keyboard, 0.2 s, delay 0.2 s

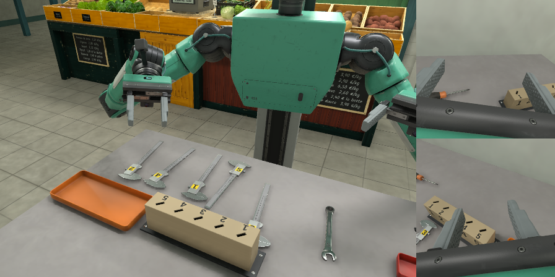R -132 296 588, 12 40 -91, -97 -13 -19, 60. L 330 253 439, -75 14 -65, -66 -1 75, 110. Camera 1406, 0 50 86, 100 0 0

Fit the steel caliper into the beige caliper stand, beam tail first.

R> d31 f16 s15 i7 e2 l1 L> d1
